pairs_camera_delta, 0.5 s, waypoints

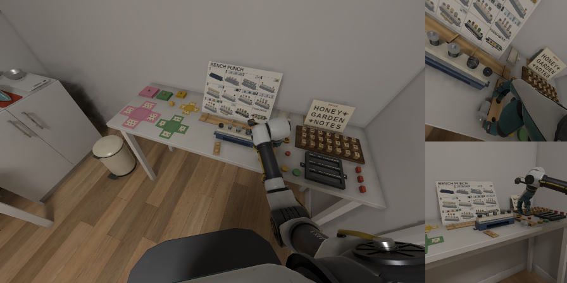R 254 36 796, -8 75 66, 48 -55 69, 57, tips 15 11 125, 24 82 125, 6 83 126, -10 40 66, -21 39 60. Base. Camera 1517, 0 -64 -77

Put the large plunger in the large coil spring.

position x=+0 y=+0 z=+3 rotation rx=+0.1 ry=+0.0 rz=+0.0 grip=-1 thumb thumb_x=+0 thumb_y=+0 thumb_z=+0 index index_x=+0 index_y=-1 index_z=+0 ring ring_x=+0 ring_y=+0 ring_z=+0 little little_x=+0 little_y=+0 little_z=+0 | base forward=+0 left=+0 turn_left=+0.0
